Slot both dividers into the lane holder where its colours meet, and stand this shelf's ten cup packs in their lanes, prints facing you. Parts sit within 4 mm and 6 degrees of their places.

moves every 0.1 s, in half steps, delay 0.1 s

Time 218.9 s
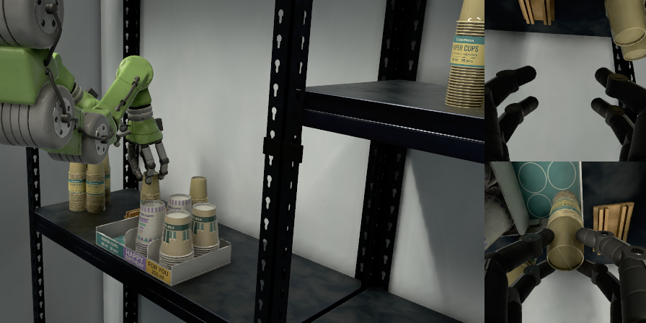C514 R446599578515598511435501576021t519482647i518519646m482518647r482482647e425559498 L416580604547570554424500565059t518538647i518463647m482462647r482538647e345575517

Rt500502499i500497499m500497499r500503499
Rt500500499i500499500m500500501r500501500
Rt500499500i500501500m500501500r500499500
Rt500498500i500502500m500501500r500498500
Rt500498500i500502499m500502499r500498499
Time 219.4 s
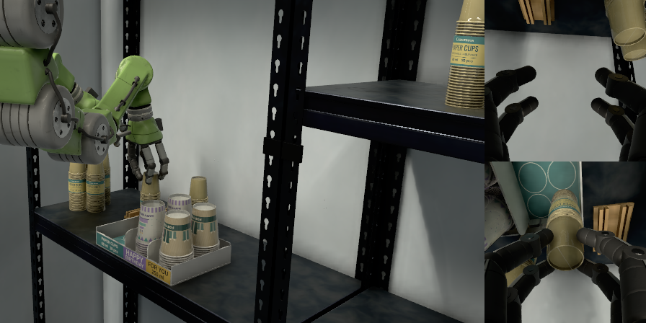C514 R446599578515598511434501576024t519480647i518520647m482520647r482480647e425559498 L416580604547570554424500565059t518538647i518463647m482462647r482538647e345575517

Rt500497500i500503500m500503500r500497500
Rt500497500i500503500m500503500r500497500
Ri500502500
hold
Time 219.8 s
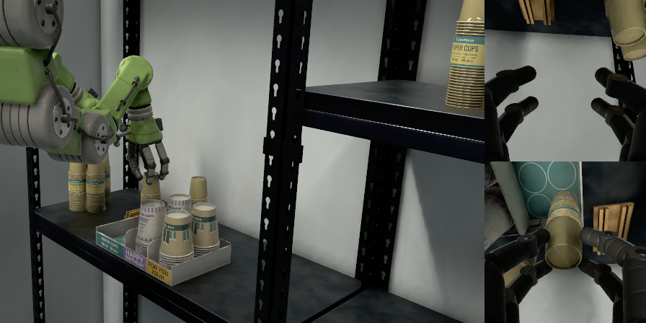C514 R446599578515598511434501576030t519477647i518523646m482522647r482478647e425559498 L416580604547570554424500565059t518538647i518463647m482462647r482538647e345575517

hold
R500484497
R500470497
R509460492503500497500
R519462483505500493500t500497500i500503500m500503499r500497500
